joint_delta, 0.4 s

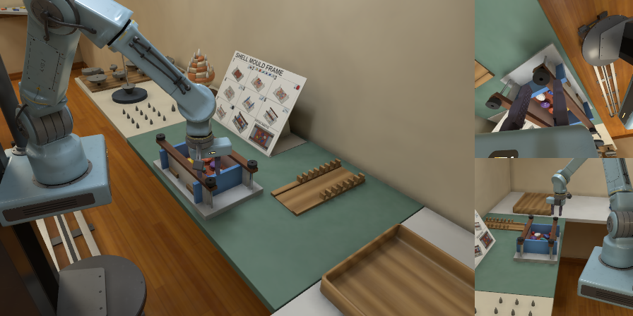R joints 62 33 36 115 -42 48 -106, 428 -261 147, -1 0 -100, -100 8 1, 36. Torso joints 509. Base. Camera 265 -961 657, 29 78 -55, 94 -35 0

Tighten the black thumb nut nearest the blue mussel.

R495509493496496494506500 B500500500
